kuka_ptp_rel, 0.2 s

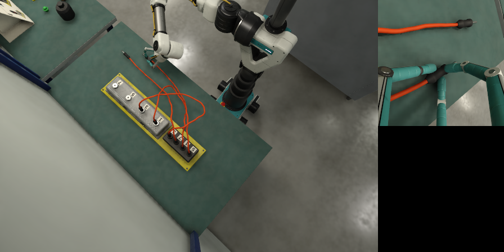R joints 100 96 -108 138 -135 106 1, 306 -533 16, 10 -66 -74, -80 -50 33, 17, tips 0 -16 198, 12 6 197, -12 8 198. Torso joints 305. Camera 717 91 1141, -19 -15 -97, -61 79 0

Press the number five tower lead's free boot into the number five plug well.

PTP_REL {A1 0.43, A2 0.40, A3 0.81, A4 0.27, A5 0.57, A6 0.61, A7 -0.78}
GRIP(0.4)
SET_index({index_x -0.5, index_y 1.5, index_z 0.3})
